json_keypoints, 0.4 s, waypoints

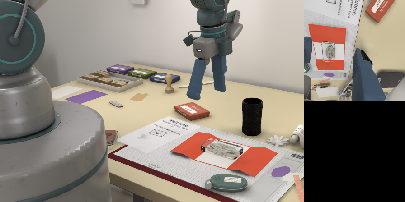R 333 -464 142, 8 -11 -99, 62 -78 13, 90. Camera -735 -215 511, 94 -6 -35, -8 -100 -5
{"arm": {"points": [324.0, -451.0, 261.2, 299.4, -421.3, 134.9, 367.2, -506.6, 149.5]}}

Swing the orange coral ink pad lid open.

{"arm": {"points": [442.3, -436.0, 250.7, 429.6, -410.4, 121.9, 477.4, -506.7, 145.0]}}
